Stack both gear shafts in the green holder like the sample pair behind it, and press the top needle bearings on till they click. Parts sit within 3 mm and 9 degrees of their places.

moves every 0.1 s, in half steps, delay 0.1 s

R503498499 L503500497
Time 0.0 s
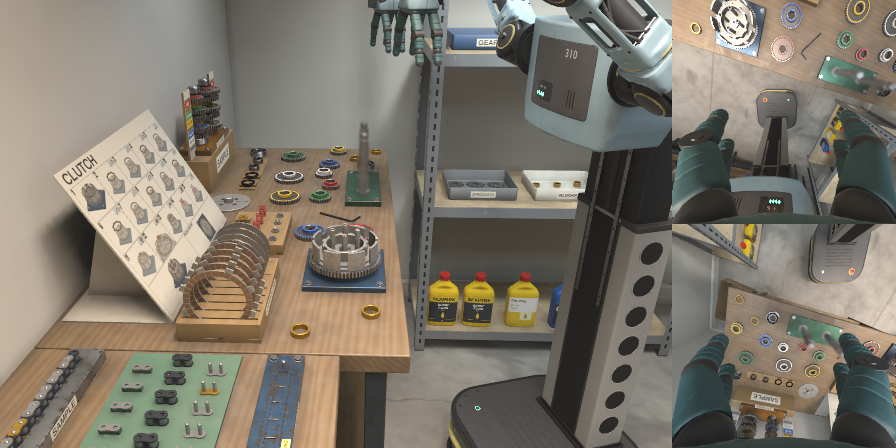C525 R539549643500600500523500403112t519434631i519566631m481566631r481434631e613507662 L544541546500600500477500597112t519566631i519434631m481434631r481566631e591500486

hold
R505502504497504501500
R509506515495510502500e506516511
R512512527492520503500e511530518 L503498499
R513522539488528501500e514546526
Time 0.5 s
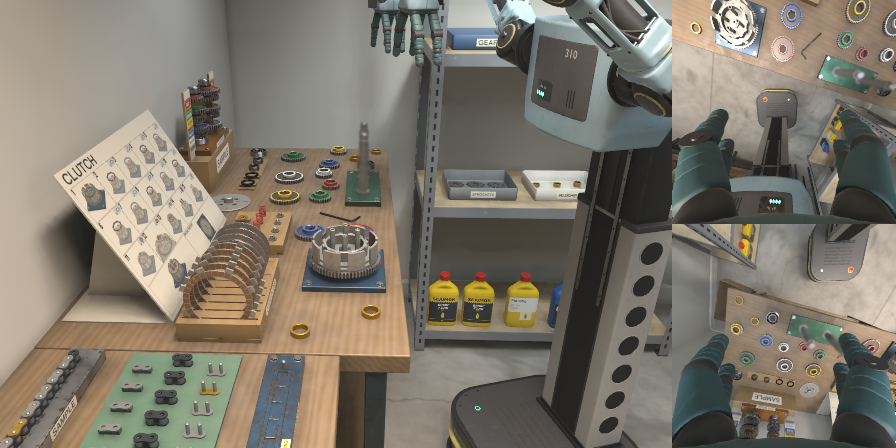C525 R540549645500600498519498402112t519434631i519566631m481566631r481434631e614509663 L544541546500600500477500597112t519566631i519434631m481434631r481566631e591500486

R513532543487534500500e514560531
R512544545483538499500e510574535
R508556539479540497500e506586536
R501566527478540494500e493594534
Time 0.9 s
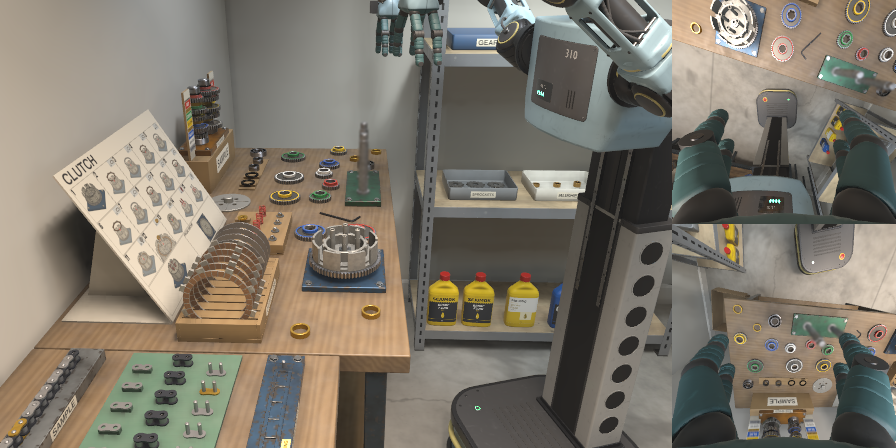C525 R541555652498599489500489401112t519434631i519566631m481566631r481434631e616519668 L544541546500600500477500597112t519566631i519434631m481434631r481566631e591500487

R491572509479538493500e482600529
R480574491483534490500e461598522
R469568472486530487500e443592514 L503500497
R458558457493526486500e431580506
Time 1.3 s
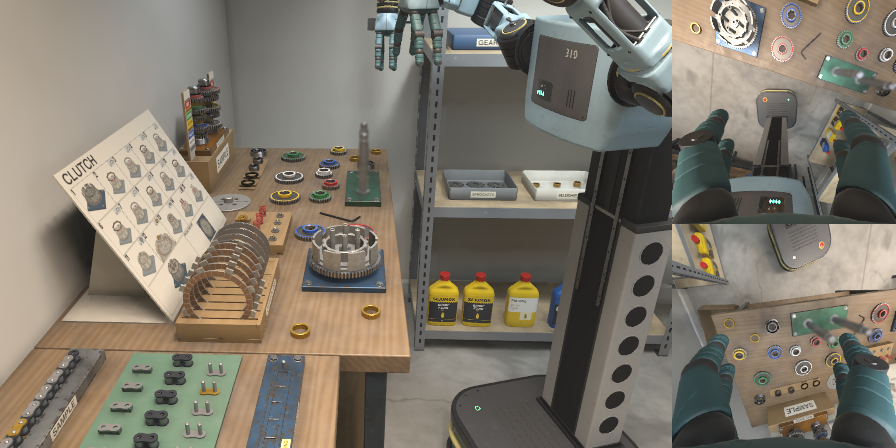C525 R539567652500598478480479404112t519434631i519566631m481566631r481434631e613533672 L544541546500600500477500597112t519566631i519434631m481434631r481566631e591500486

R452544445500522487500e423564500
R449528439507518490500e416542490
R449512439514516493500e420524483
R451498444519514498500e421508479
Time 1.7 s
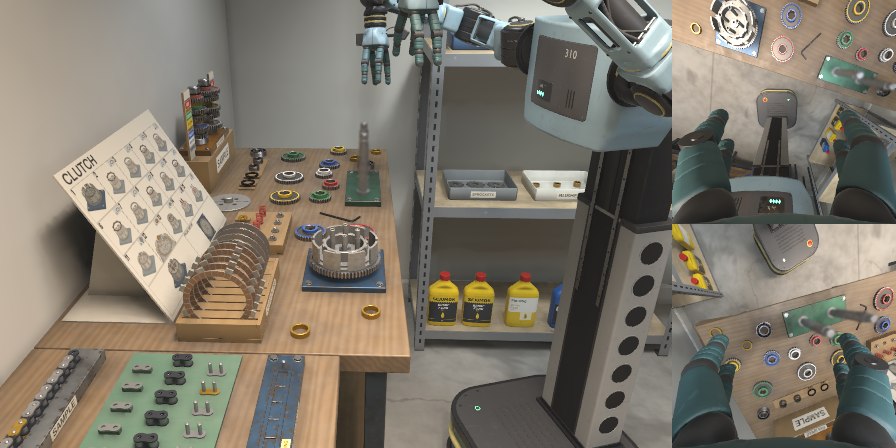C525 R531573644504598479469481407112t519434631i519566631m481566631r481434631e601542671 L544541546500600500477500597112t519566631i519434631m481434631r481566631e591500486

R455486453524514500500e428500476
R460478462525514503500e437494475
R467474472524514505500e450476479 Le498498504
R474472479522512506500e464472482
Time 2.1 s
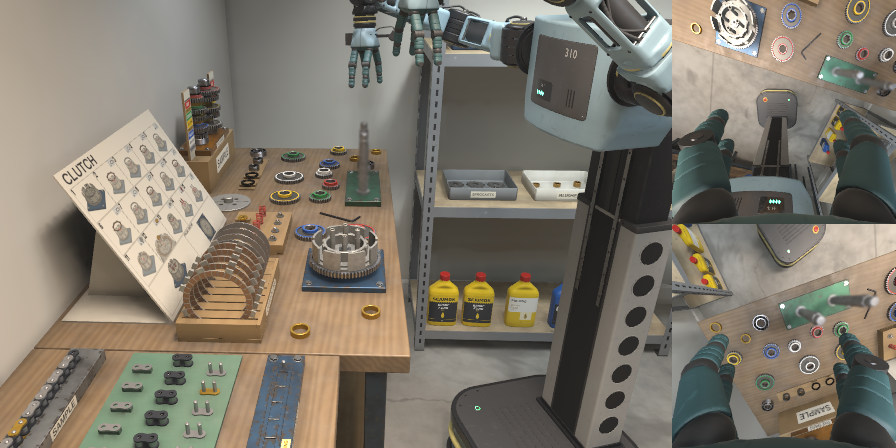C525 R524571638503600491462493408112t519434631i519566631m481566631r481434631e591541668 L544541546500600500477500597112t519566631i519434631m481434631r481566631e591499486

R480474486519510507500e474470486
R487476494515508505500
hold
hold
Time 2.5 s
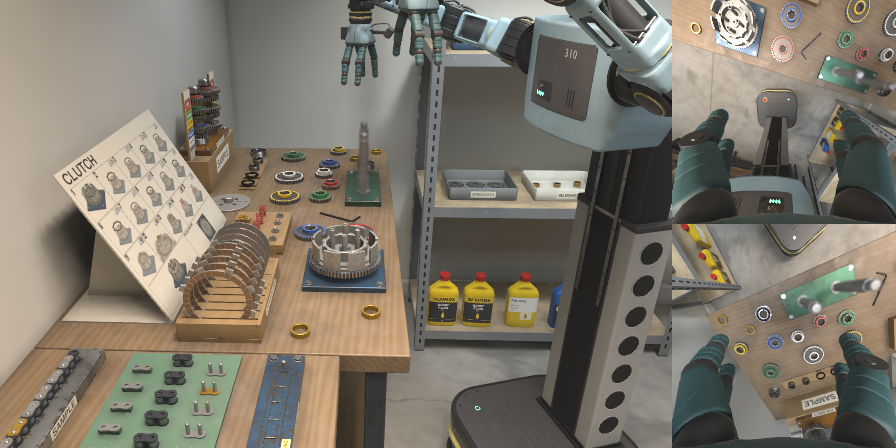C525 R521567637500600500458500409112t519434631i519566631m481566631r481434631e587538666 L544541546500600500477500597112t519566631i519434631m481434631r481566631e591500486

hold
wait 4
R506496496
hold
hold
